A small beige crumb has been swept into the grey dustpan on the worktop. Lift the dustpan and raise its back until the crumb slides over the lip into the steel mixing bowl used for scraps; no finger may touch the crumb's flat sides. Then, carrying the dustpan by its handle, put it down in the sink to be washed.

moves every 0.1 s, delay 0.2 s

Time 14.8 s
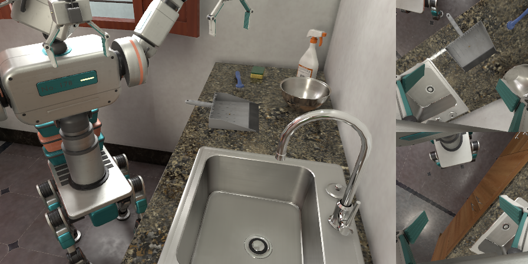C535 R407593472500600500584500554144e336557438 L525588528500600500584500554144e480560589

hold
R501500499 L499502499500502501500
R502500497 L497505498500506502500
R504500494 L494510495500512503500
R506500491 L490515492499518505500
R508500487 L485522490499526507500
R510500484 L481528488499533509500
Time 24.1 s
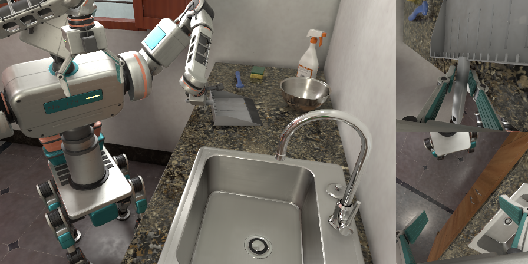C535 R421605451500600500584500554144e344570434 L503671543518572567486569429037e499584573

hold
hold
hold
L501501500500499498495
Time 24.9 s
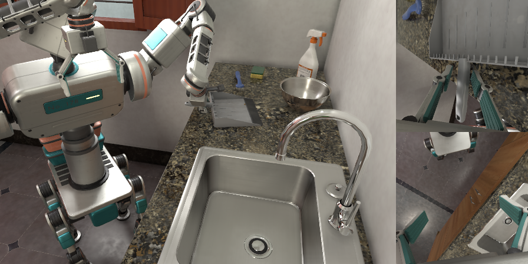C535 R421605451500600500584500554144e344570434 L505672543518574565489567427043e500585575

L511502499499495494500
hold
L504500500500499498500
hold
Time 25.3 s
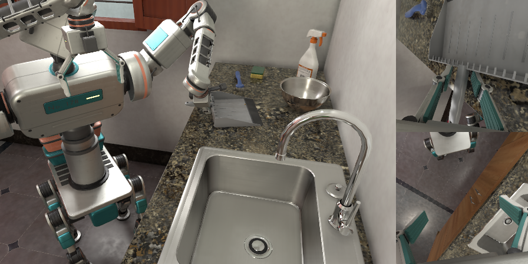C535 R421605451500600500584500554144e344570434 L508673543519573565497567426043e501586575

L501500500500500499460
L500500500500500500460
L500500500500500500460
L500500500500500500462
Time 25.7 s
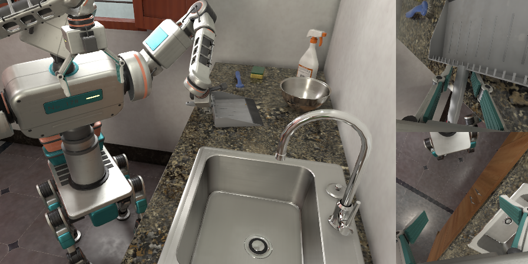C535 R421605451500600500584500554144e344570434 L508673543520573565498567426029e501586575

hold
hold
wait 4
L500496500500500500500
L500489500
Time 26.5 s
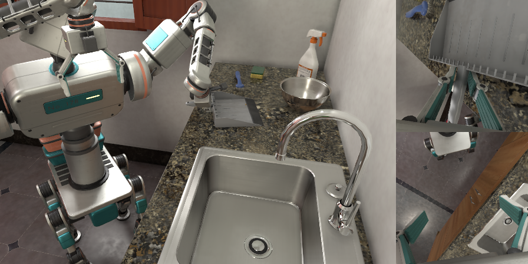C535 R421605451500600500584500554144e344570434 L508673543520573565498567426027e501586575

L500478500
L500467500
L499461500
L499459499
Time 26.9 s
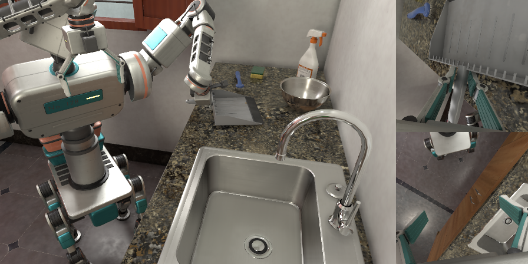C535 R421605451500600500584500554144e344570434 L508667543519574565497567426027e497582576

L499466499
L500474499
L500485500
hold
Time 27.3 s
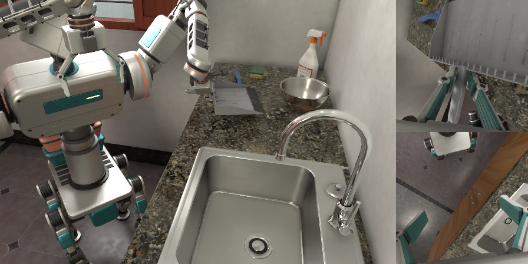C535 R421605451500600500584500554144e344570434 L508656542519574565497567425027e489575578

hold
hold
hold
L505498504500502499500
L510496510500505498500
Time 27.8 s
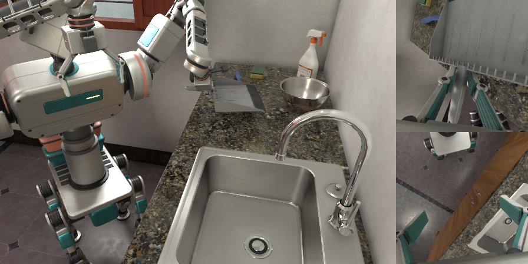C535 R421605451500600500584500554144e344570434 L508654542519573565497567426027e488574578

L519492519500509497500e490502525
L526489527500513497500e488507537
L536485536500517497500e481509549
L544483543500521497500e472510557
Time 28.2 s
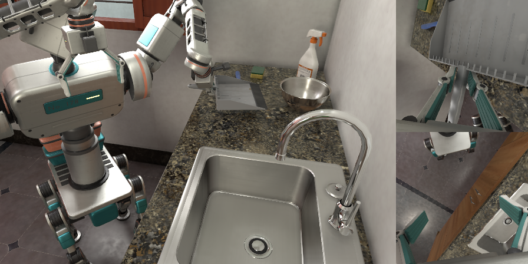C535 R421605451500600500584500554144e344570434 L513652547525573563492567426027e486575584

L549481548501523497500e468517564
L550481551501525497500e465523565
L550484551501525498500
L549486550501525498500
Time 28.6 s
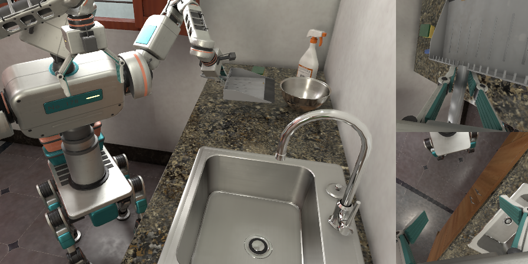C535 R421605451500600500584500554144e344570434 L528647562541573554476566429027e477580605

L547487549501525498500
L546489549501526498500e462539550
L546491548500526498500e470551549
L546492547500525498500e476555543
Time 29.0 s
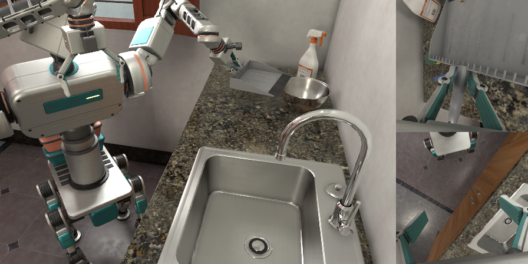C535 R421605451500600500584500554144e344570434 L546642579557573539455567441027e464590623

L546493546500525498500e480552535
L546492545501525498500e484544526
L545491543503524500500e491532517
L543488539505523502500e500519508
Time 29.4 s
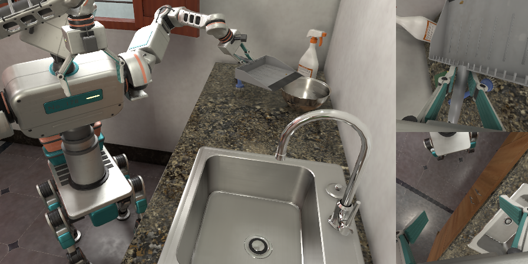C535 R421605451500600500584500554144e344570434 L559641592564573523441567454027e458606635

L539486533509521504500e510503498
L534482526513518506500e516489490
L530477518517515507500
L527472512519512507500
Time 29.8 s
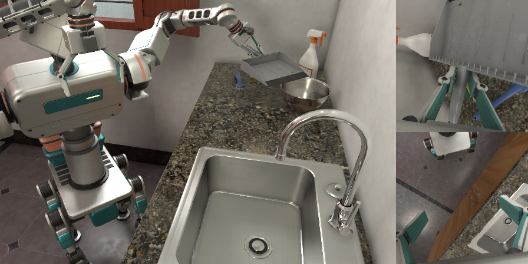C535 R421605451500600500584500554144e344570434 L572637603565575513429566476027e460610636

L525467505521510507500
L523463498522508507500
L522461491523507507500
L521461486523506506500
